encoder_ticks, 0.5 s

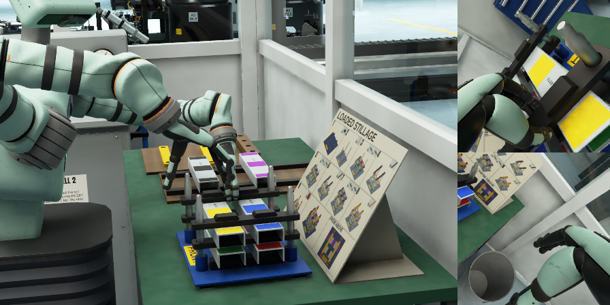R joints 63 146 -59 129 135 -47 17, 334 -446 279, -1 0 -100, 100 0 -1, 81, tips 13 -10 103, 18 89 104, 3 90 105. L joints 71 35 -53 104 98 -79 8, 452 -37 119, 10 -1 -99, -4 100 -1, 25, tips 12 -19 104, 17 -56 106, 3 -57 105. Torso joints 226. Base. Camera 197 -1641 648, 15 95 -26, 99 -17 -3
2768,3708,1373,3518,3579,1511,2243,81,13,-10,103,18,89,104,3,90,105,2855,2446,1442,3233,3162,1154,2141,25,12,-19,104,17,-56,106,3,-57,105,226,0,0,2048

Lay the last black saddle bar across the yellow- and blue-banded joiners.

2768,3708,1373,3518,3579,1511,2243,81,13,-10,103,18,89,104,3,90,105,2872,2462,1448,3245,3183,1143,2160,38,12,-12,104,17,-66,106,3,-65,105,226,0,0,2048
